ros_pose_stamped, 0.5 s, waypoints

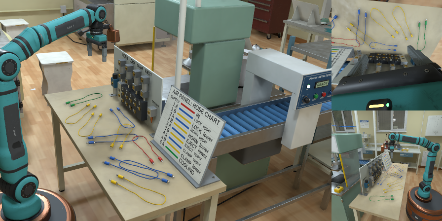R 590 68 384, 0 0 -100, 0 100 0, 110. Camera -533 -1411 984, 68 59 -44, 68 -73 5
pose: {position: {x: 0.5899, y: 0.0684, z: 0.3835}, orientation: {x: 0.000, y: -1.000, z: 0.000, w: 0.000}}
gripper: {position: 0.1100}

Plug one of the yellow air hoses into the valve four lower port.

pose: {position: {x: 0.5823, y: 0.0347, z: 0.3553}, orientation: {x: 0.018, y: -1.000, z: 0.001, w: 0.017}}
gripper: {position: 0.0378}
